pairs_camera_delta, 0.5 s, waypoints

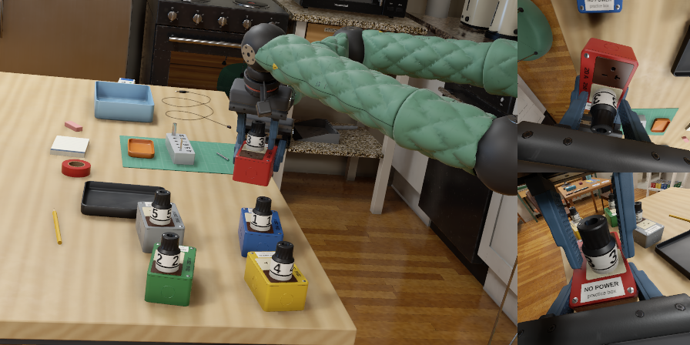R -4 -23 1667, -19 69 -70, -98 -18 9, 70. L -5 -65 1647, -8 77 63, -98 -18 10, 49. Camera 1442, 14 -93 -33

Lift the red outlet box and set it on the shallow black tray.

R: position x=+0 y=+1 z=+0 rotation rx=-0.3 ry=+0.1 rz=-0.2 grip=-10 | L: position x=+1 y=-14 z=-14 rotation rx=+0.4 ry=+0.0 rz=+0.0 grip=+12
